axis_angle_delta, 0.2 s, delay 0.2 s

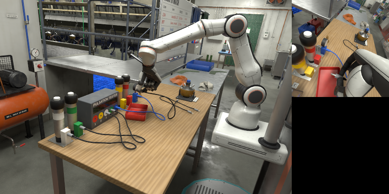R 628 133 144, 23 17 -96, -11 -98 -20, 0, tips 25 53 153, 26 80 156, 9 64 89, -14 61 79, -31 60 72. Base. Camera 130 1108 531, 40 -85 -35, -89 -45 8

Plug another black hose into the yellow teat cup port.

position: 3.7 -1.0 -8.6; rotation: 0.47 0.34 0.82 3.3; thumb: 0.5 2.6 -1.4; index: 0.6 -2.6 -1.7; middle: 0.0 0.0 0.0; ring: 0.0 0.0 0.0; little: 0.1 0.0 0.0
base: 0.0 0.0 0.0
